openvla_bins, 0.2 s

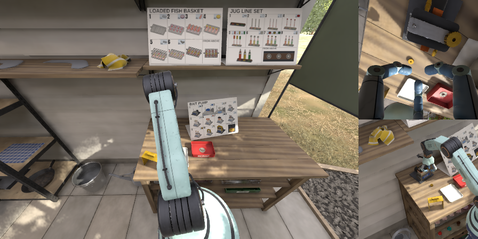R -77 38 912, 0 79 61, 100 1 0, 30, tips 0 -23 132, 20 11 132, -20 12 132. Base. Head -90 38. Camera 718, 0 -79 -61

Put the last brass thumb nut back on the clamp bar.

124 147 123 127 69 83 53 128 128 128 128 128 128 128 128 128 128 128 128 128 128
